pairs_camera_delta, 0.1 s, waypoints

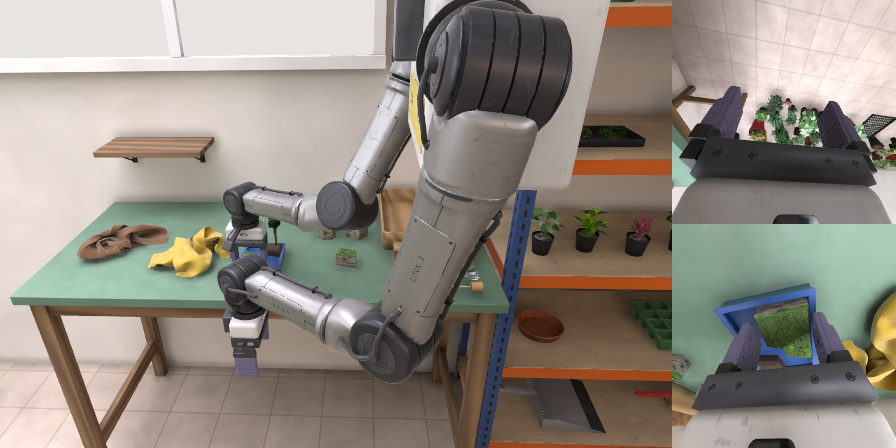R -229 92 1265, 2 89 46, -100 -2 7, 66. L -163 252 948, 2 89 46, -7 46 -89, 94. Base. Camera 710, -2 -89 -46

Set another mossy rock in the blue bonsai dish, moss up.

R: position x=+6 y=-17 z=-8 rotation rx=+0.0 ry=+0.4 rz=+0.2 | L: position x=+0 y=+0 z=+0 | base forward=+0 left=+0 turn_left=+0.0
